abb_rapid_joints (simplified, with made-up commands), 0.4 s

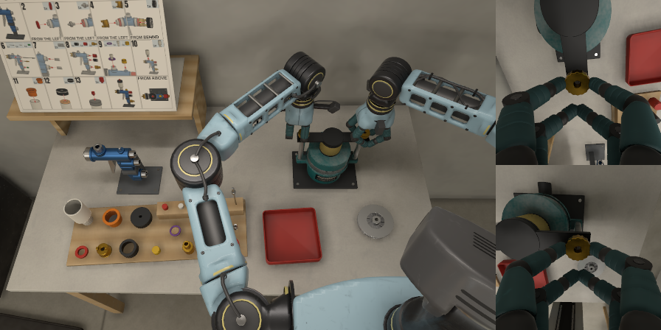R joints 107 16 -105 74 108 -85 142, 534 -57 206, 0 0 -100, 4 -100 0, 22, tips 19 -20 130, 19 19 130, -19 6 126, -19 -5 126. L joints 99 25 -94 74 -83 92 -138, 554 119 207, 0 0 -100, -99 11 0, 23, tips 18 18 130, 19 -21 130, -19 -7 127, -19 4 127. Torso joints 646. Base. Camera -10 200 1032, 49 5 -87, 2 -100 -4
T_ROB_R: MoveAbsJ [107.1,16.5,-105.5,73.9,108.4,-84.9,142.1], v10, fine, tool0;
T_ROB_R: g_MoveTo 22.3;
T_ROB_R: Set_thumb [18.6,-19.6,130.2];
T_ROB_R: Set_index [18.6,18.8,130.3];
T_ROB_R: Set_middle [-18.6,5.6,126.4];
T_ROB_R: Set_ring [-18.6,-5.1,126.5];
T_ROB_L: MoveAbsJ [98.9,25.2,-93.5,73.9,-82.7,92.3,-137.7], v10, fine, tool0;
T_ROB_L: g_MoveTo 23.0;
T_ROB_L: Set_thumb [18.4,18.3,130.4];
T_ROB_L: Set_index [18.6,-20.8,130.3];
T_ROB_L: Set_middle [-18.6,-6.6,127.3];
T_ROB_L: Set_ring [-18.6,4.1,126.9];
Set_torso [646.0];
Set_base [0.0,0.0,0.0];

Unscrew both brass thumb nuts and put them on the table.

T_ROB_R: MoveAbsJ [105.1,18.3,-102.5,73.8,105.5,-86.8,104.1], v30, fine, tool0;
T_ROB_R: g_MoveTo 7.2;
T_ROB_R: Set_thumb [18.6,-0.2,122.5];
T_ROB_R: Set_index [18.6,-9.1,117.3];
T_ROB_R: Set_middle [-18.6,-9.1,118.4];
T_ROB_R: Set_ring [-18.6,10.2,118.5];
T_ROB_L: MoveAbsJ [99.7,26.1,-94.3,77.1,-81.8,91.9,-98.3], v40, fine, tool0;
T_ROB_L: g_MoveTo 8.0;
T_ROB_L: Set_thumb [18.4,-1.2,122.5];
T_ROB_L: Set_index [18.6,7.0,117.4];
T_ROB_L: Set_middle [-18.6,9.7,117.8];
T_ROB_L: Set_ring [-18.6,-12.1,117.1];
